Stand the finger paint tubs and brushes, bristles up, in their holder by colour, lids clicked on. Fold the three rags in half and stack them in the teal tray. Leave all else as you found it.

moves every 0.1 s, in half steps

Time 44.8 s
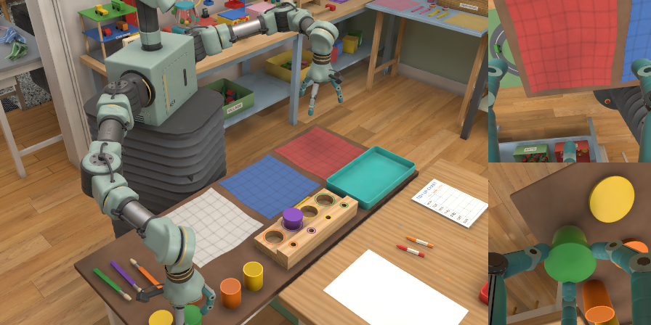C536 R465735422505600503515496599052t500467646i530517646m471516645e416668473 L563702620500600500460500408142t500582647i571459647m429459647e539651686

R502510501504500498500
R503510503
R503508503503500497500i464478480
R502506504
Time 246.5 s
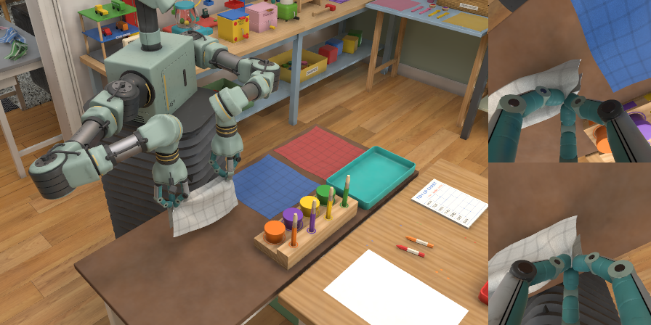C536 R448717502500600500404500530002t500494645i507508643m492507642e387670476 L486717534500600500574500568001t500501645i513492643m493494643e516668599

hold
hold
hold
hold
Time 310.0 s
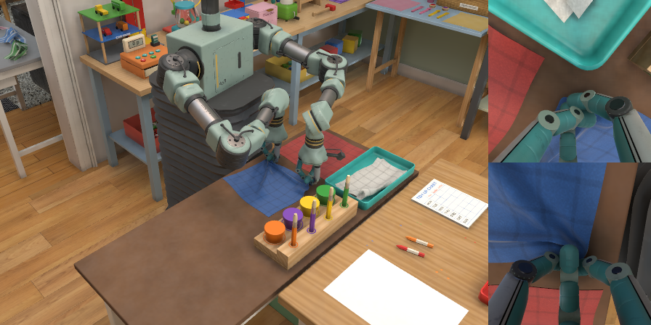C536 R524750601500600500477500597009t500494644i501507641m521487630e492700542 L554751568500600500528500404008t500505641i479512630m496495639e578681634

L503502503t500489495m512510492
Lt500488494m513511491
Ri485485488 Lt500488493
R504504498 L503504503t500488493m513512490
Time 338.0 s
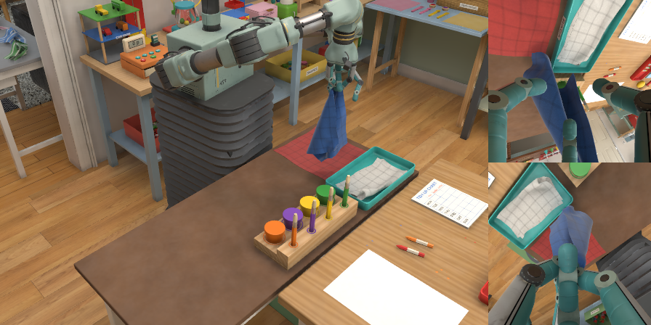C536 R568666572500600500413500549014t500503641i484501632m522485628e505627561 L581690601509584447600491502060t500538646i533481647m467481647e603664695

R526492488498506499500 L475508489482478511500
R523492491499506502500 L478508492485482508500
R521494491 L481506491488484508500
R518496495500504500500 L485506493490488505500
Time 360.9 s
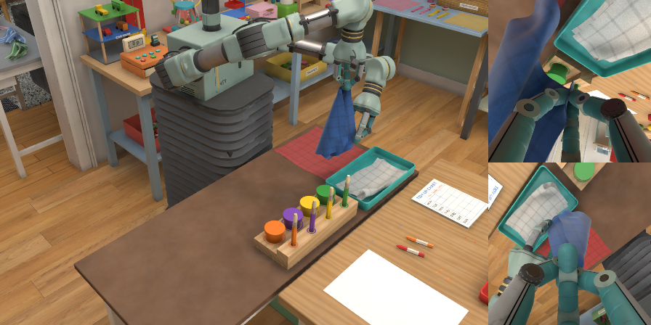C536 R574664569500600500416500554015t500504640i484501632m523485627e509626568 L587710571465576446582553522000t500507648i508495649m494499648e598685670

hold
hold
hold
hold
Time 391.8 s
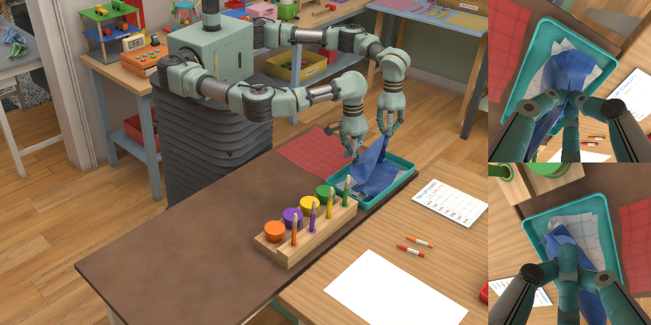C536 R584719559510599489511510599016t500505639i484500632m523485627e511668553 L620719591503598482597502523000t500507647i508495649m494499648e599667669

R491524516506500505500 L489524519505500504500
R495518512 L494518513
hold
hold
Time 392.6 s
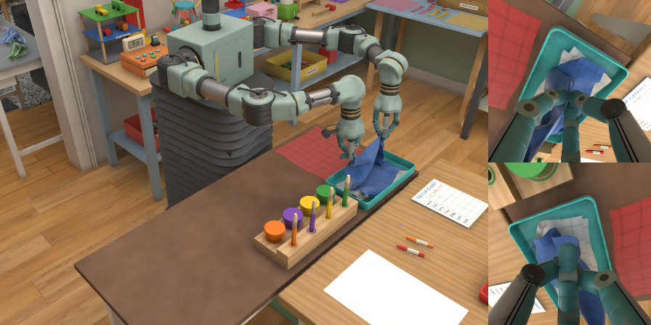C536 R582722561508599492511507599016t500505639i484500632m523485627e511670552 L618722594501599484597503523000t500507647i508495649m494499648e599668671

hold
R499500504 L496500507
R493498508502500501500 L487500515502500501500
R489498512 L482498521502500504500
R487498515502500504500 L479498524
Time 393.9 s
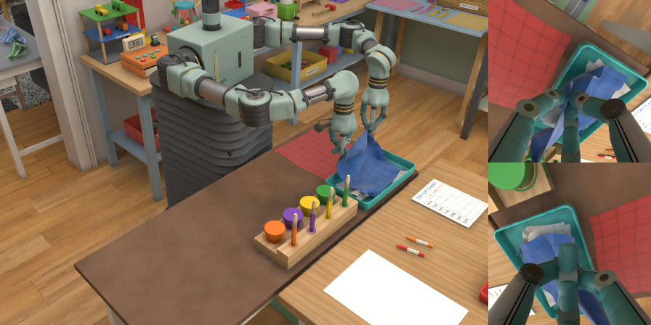C536 R576721567505600495510505599016t500504640i484500632m523485627e509669550 L608720603498599488597505524000t500507647i508495649m494499648e602667680

R502502501t500506496
hold
hold
hold
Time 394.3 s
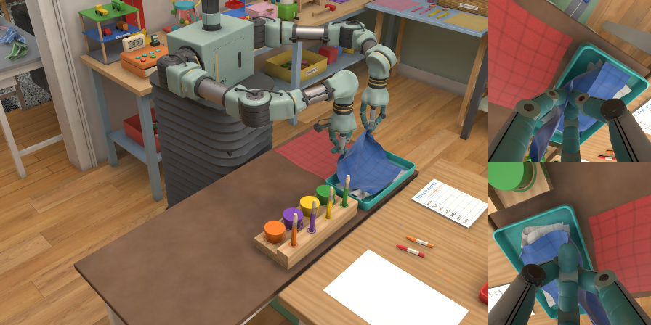C536 R576721567505600495510505599016t500505639i485500632m523485627e509669550 L608720604497599488597505524000t500507647i508495649m494499648e602667681

hold
hold
hold
hold
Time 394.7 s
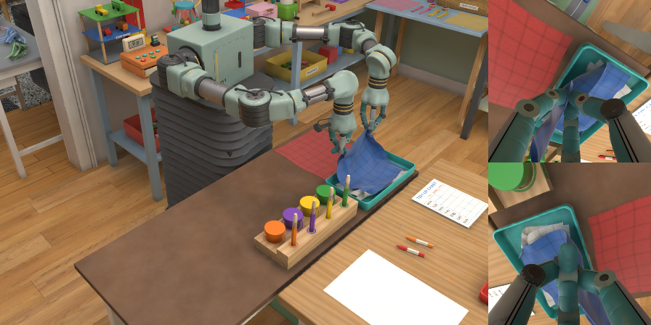C536 R576721567505600495510504599016t500505639i485500632m523485627e509669550 L608720603497599488597505524000t500507647i508495649m494499648e602667681

hold
hold
hold
hold
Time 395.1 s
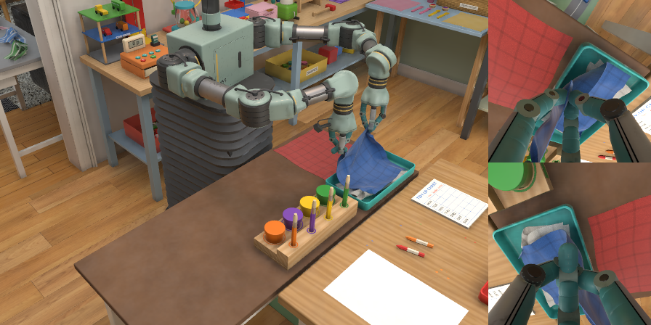C536 R576721567505600495510504599016t500505639i485500632m523485627e509669550 L608720603497599488597505524000t500507647i508495649m494499648e602667681

hold
hold
hold
hold
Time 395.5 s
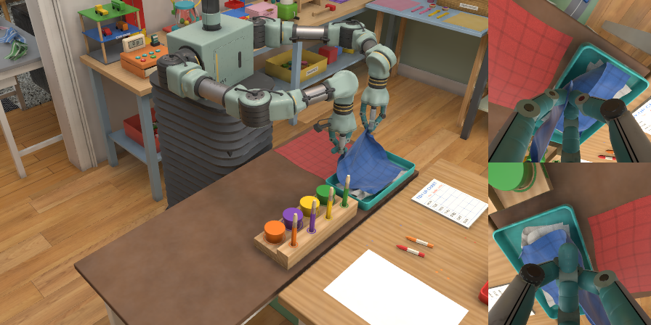C536 R576721567505600495510504599016t500505640i485500632m523485627e509669550 L608720603497599488597505524000t500507647i508495649m494499648e602667681

hold
hold
hold
R513508498 L509508502
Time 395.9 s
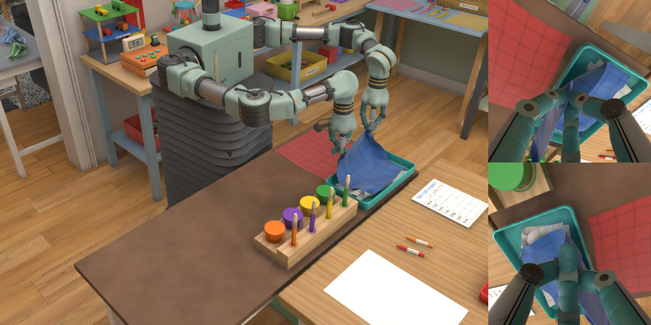C536 R576721567505600495510504599016t500504640i485500632m523485627e509669550 L608720603497599488597505524000t500507647i508495649m494499648e602667681

R521516497 L516514503
R530522497 L524518503
R532524496 L527520500
R532520491498500499500 L528516492
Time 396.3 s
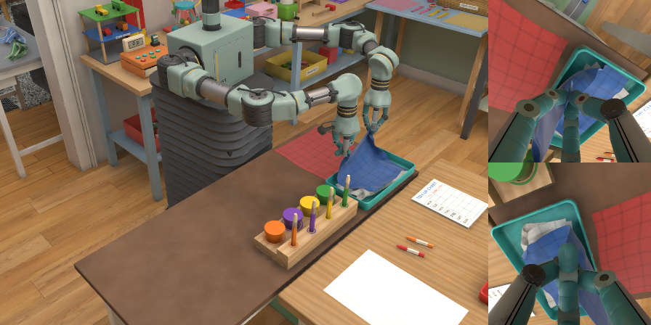C536 R579723567505600495510504599016t500505639i485500632m523485627e511670553 L611722604497599488597505524000t500507647i508495649m494499648e602668680

R529518485497502497500 L527514487498500499500
R527514481495500496500 L528512480
R527514478495500496500 L528512477497500497500
R527514478495500496500 L531512477497500497500
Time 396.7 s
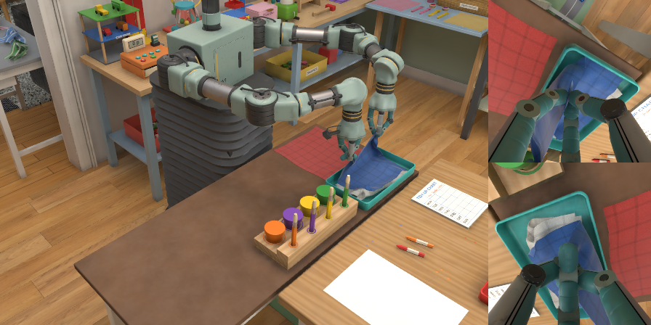C536 R584726564506600493511506599016t500505639i485500632m523485627e513672555 L615724601498599487597505524000t500507647i508495649m494499648e601669677

R528514480495500496500 L531510477
R527514481495500496500 L531510477497500497500
R526514480494500495500 L528512477
R524518481494500495500 L527518478497500497500
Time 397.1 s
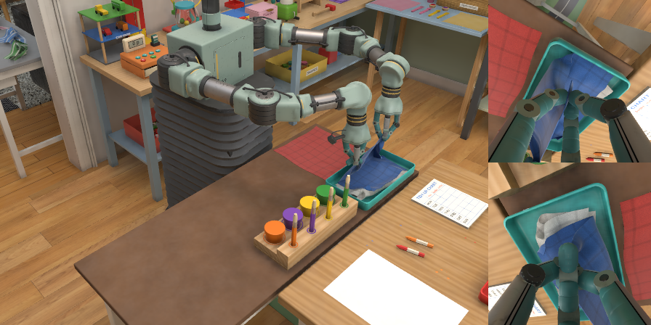C536 R588728560509599491511508599016t500505639i485500632m523485627e515673558 L620725597499599486597504523000t500507647i508495649m494499648e600670672

R521522482494500495500 L524524481497500497500
R520524483495500496500 L523528483495500496500
R520526483494500495500 L523528483
R520526483494500495500 L523528483497500497500
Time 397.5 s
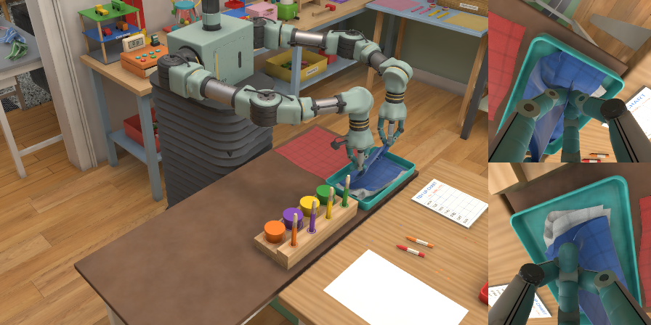C536 R591732557511599488511511599016t500505640i485500632m523485627e516675559 L624729593501599484597503523000t500507647i508495649m494499648e599672669

R520526483494500495500 L521528482497500497500
R519526485495502496500 L520530483497500497500
R520526486495500496500 L522530484497500497500
R517526486495500496500 L519532485497500497500
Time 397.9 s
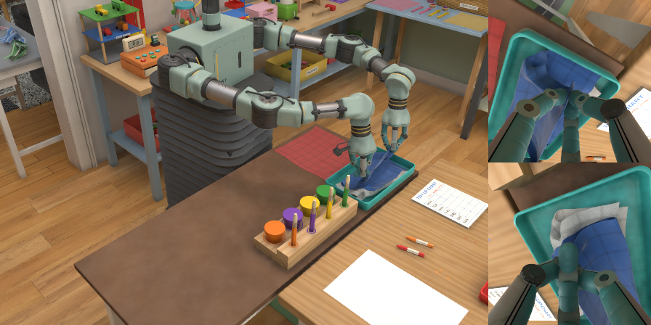C536 R594736554514598485512514598016t500505639i485500632m523485627e517678561 L627734590502598482597502523000t500507647i508495649m494499648e597675665

R516526488495500496500 L517534486497500497500
R512526489 L515536486
R514528491497500497500 L516534488498500499500
R514526491497500497500 L513532488498500499500
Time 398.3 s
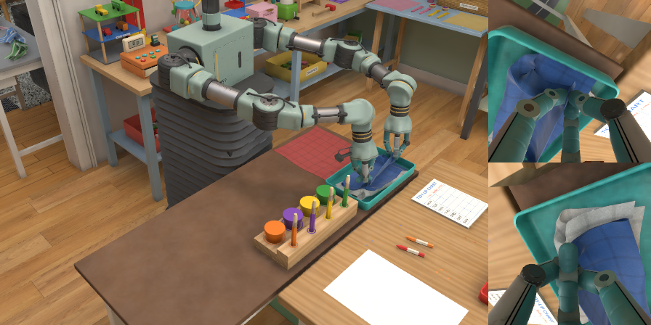C536 R596740552516597483512516598016t500505639i485500632m523485627e518680563 L629739588503598481597501523000t500507647i508495649m494499648e596678661

R512524492 L514530491
R508516494 L509522492
R505510497498500499500
hold
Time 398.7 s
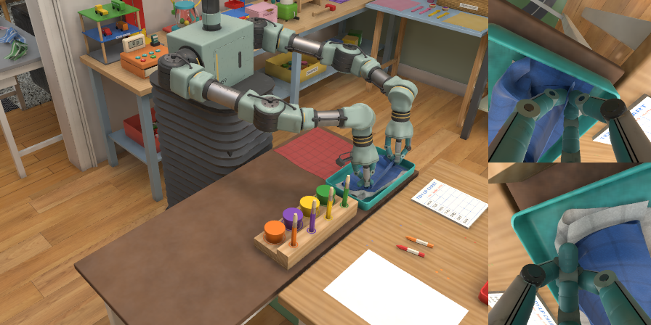C536 R597743551517597482512517598016t500505639i485500632m523485627e519682564 L631743586504598481597501523000t500507647i508495649m494499648e594681659

hold
hold
R500494503502500501500 L500490503
R498484506 L498476506
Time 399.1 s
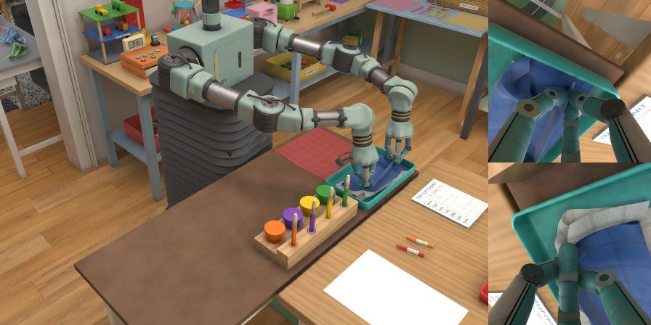C536 R597743551518597481512517598016t500505640i485500632m523485627e518682564 L631743586504598481597501523000t500507647i508495649m494499648e594680659

R495476509503500503500 L495464509
R494472510 L494460510502500501500
R492472512503500503500 L492460512
R492472512503500503500 L492460512
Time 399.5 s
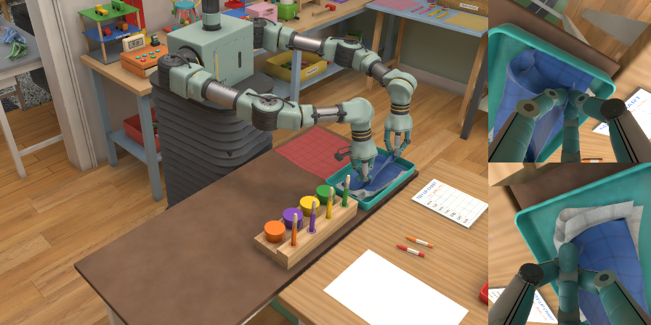C536 R595739553517597482512516598016t500504640i485500632m523485627e517679561 L629737588504598481597500523000t500507647i508495649m494499648e596676662

R491474513505500504500 L490462515
R488474516 L486466517
R486474517 L482468521
R484476518503500503500 L480470523
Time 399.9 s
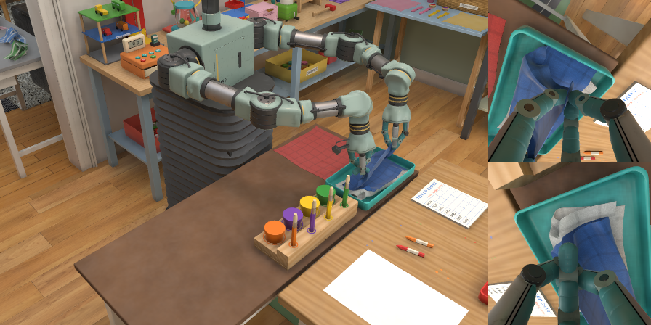C536 R593734555515598484511514598016t500505639i485500632m523485627e516676559 L627730590504598481597500523000t500507647i508495649m494499648e598673667

R484476518 L480470523
R484476518502500504500 L479470521
R483476520502500504500 L479472524498500499500
R482478521 L476476524
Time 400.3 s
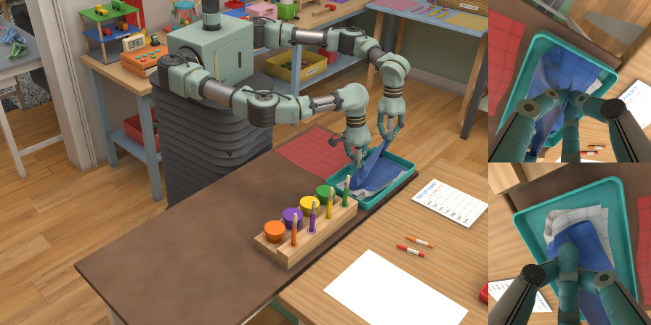C536 R589729559514598485511513598016t500505639i485500632m523485627e514673556 L622724595504598481597500523000t500507647i508495649m494499648e600670673

R480482523 L476480527
R479484524 L475486529497500500500
R478486526500500500500 L472492532
R475488526 L471494533496500499500
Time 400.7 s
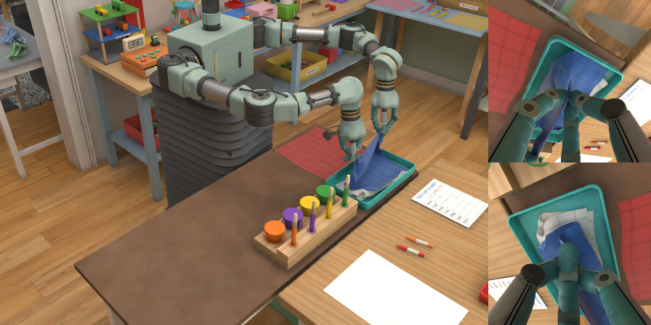C536 R586726563513598486511513599016t500505639i485500632m523485627e512671553 L618721599505598480597500524000t500507647i508495649m494499648e602669681

R476488527498500499500 L470496532
R476490527 L471496533497502497500
R478494526e477506477 L472502532
R478502526498500499500 L474508530498500499500
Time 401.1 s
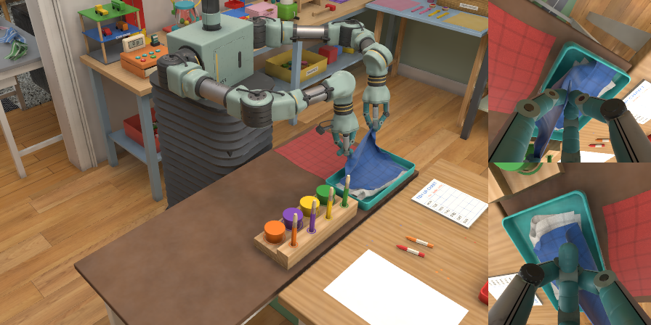C536 R581723568515598485511514598016t500505640i485500632m523485627e510671551 L612720605507597478597498523000t500507647i508495649m494499648e603669688

R479512524 L476518527497500497500
R480518523497500497500 L478524526
R482522521497500497500 L478530526497500497500
R482522521495500496500 L478532528497500497500
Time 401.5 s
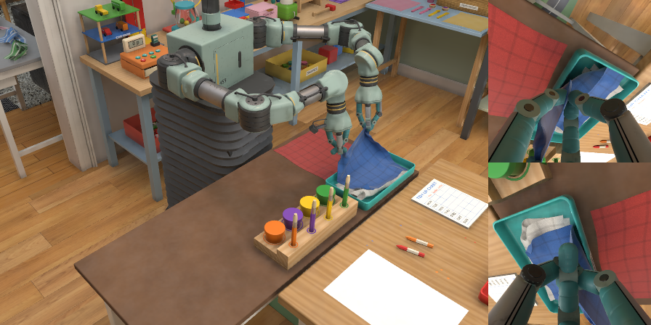C536 R577725571516597484511515598016t500505639i485500632m523485627e508673549 L608722609509597476597497523000t500507647i508495649m494499648e603671694

R482524521495500496500 L479532527495500496500
R483526520e486508485 L480534525
R487530518497500497500e485506487 L482536521496500499500
R490532515497502497500e486506488 L484540518497500497500e498528517
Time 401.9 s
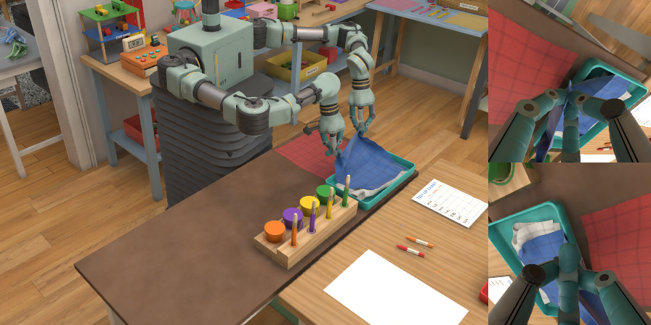C536 R573729575518596481512517598016t500505639i485500632m523485627e507675548 L604729614511596474597495523000t500507647i508495649m494499648e603676699

R492528512495500496500 L488536514495500496500
R492528509 L489536512
R495518506498500499500
R500508503 L499510504
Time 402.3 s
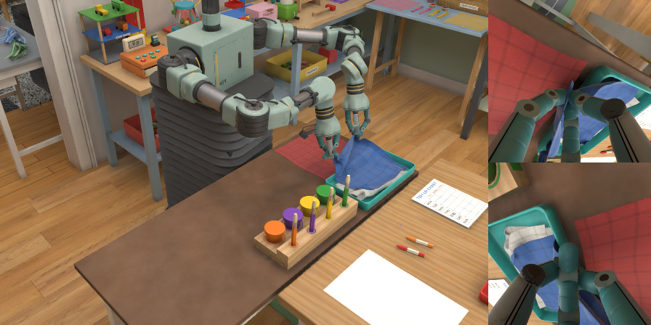C536 R572733577520596479512519597016t500505639i485500632m523485627e506677547 L601733616513595472597494523000t500507647i508495649m494499648e602680702

hold
hold
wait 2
R504498498 L504498498501504498500
R505494497502500501500 L508494497504508498500
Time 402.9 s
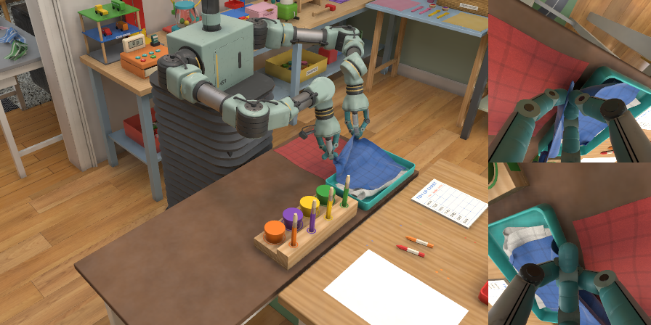C536 R572734577520596479513519597016t500505640i485500632m523485627e506677548 L601734616513595472597494523000t500507647i508495649m494499648e602680703

R508490494503500503500 L511490494507514495500
R508488494 L512488492510518495500
R509486492505500504500 L511486491511520494500
R508486494 L511484491514520493500
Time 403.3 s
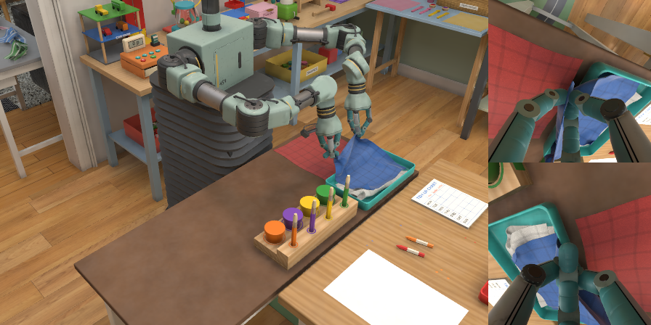C536 R572732576519596481512517598016t500505639i485500632m523485627e506676548 L603732615513596476599490514000t500507647i508495649m494499648e602677699

R509486492503500505500 L511482491512522492500
R509486492503500505500 L512482492512522492500
R511486494 L512484492511522494500
R512486492505500504500 L514484491512520495500
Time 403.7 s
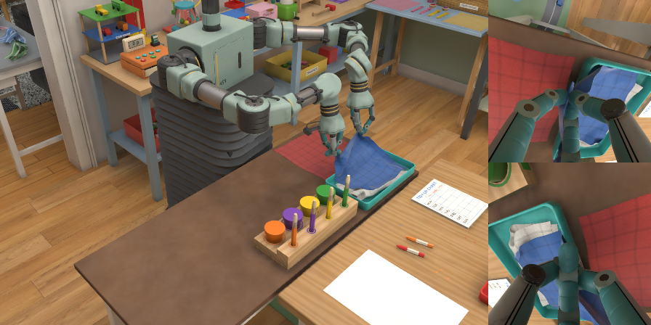C536 R573729575516597483512515598016t500505639i485500632m523485627e507674548 L604728613515597481599485500000t500507647i508495649m493499648e603672695

R514486491505500504500 L516484488514520496500
R516486485506500505500 L519484485515520498500
R519486485506500505500 L521484482514520499500
R520488483506500505500 L521484482514520499500
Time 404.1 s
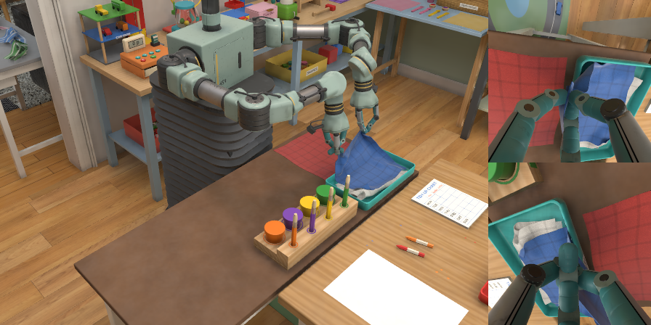C536 R575726573514598486511513599016t500505639i485500632m523485627e508672549 L606726611515598487598484487000t500507647i508495649m493499648e603668689

R520488483506502505500 L523484480514520499500
R520488483506502505500 L521486482516520500500
R519488485505500507500 L521486482513518501500
R517488486503500505500 L522488484513518501500
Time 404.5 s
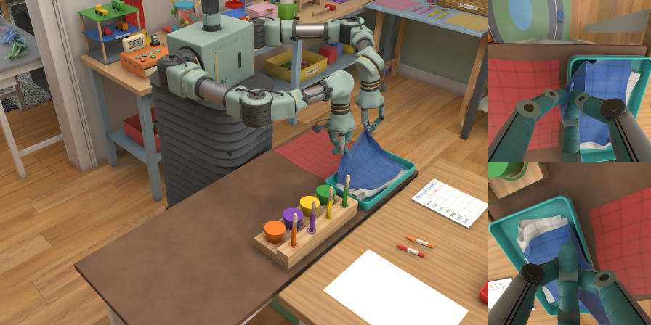C536 R578724571511599490511509599016t500505640i485500632m523485627e510670551 L610723608514599494596485474000t500507647i507495649m493499648e602663682

R513492488503500505500 L517488486510514501500
R511494491 L514492491508512499500
R508498494 L508496494
hold
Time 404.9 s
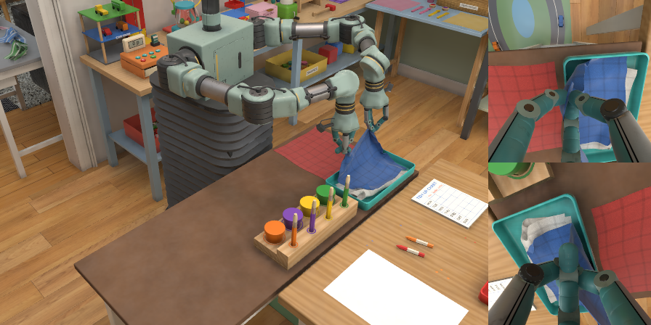C536 R580722569508599491511508599016t500505640i485500632m524485627e511668552 L612721606513599498593487467000t500507647i507495649m493499649e600660677

R504502498 L504502501
hold
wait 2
R504502498
R512504495 L512504495500502500500
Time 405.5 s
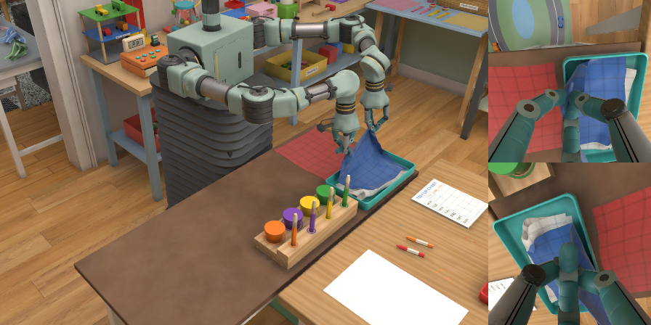C536 R580722569508599491511508599016t500505639i485501632m523485627e511668552 L612721606514599498593487466000t500507647i507495649m493499649e600660677

R521508491 L522508490500504500500
R526512488498500499500 L532510485501504498500
R529514488 L534510482501506498500
R530514487497500497500 L534508482
